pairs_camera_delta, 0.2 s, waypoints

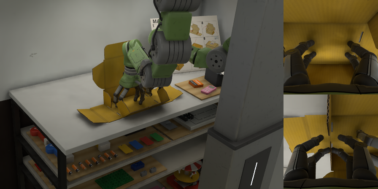R 49 -19 1773, -8 88 47, -76 25 -60, 36, tips 19 -26 147, 18 26 147, -18 6 141, -18 -7 141. L -57 39 1700, -8 88 46, -78 23 -58, 86, tips 18 51 146, 18 -51 146, -18 -51 146, -18 51 146. Base. Camera 826, 8 -89 -45

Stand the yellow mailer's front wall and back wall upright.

R: position x=+2 y=+10 z=+1 rotation rx=-0.6 ry=+0.2 rz=-0.5 grip=+1 thumb thumb_x=+0 thumb_y=+0 thumb_z=+0 index index_x=+0 index_y=+0 index_z=+0 middle middle_x=+0 middle_y=-12 middle_z=-6 ring ring_x=+0 ring_y=+12 ring_z=-6 | L: position x=+0 y=+16 z=+3 rotation rx=-0.8 ry=+0.4 rz=-0.2 grip=+4 thumb thumb_x=+0 thumb_y=+0 thumb_z=+0 index index_x=+0 index_y=-5 index_z=+1 middle middle_x=+0 middle_y=+0 middle_z=+0 ring ring_x=+0 ring_y=+2 ring_z=+1 | base forward=+0 left=+0 turn_left=+0.0
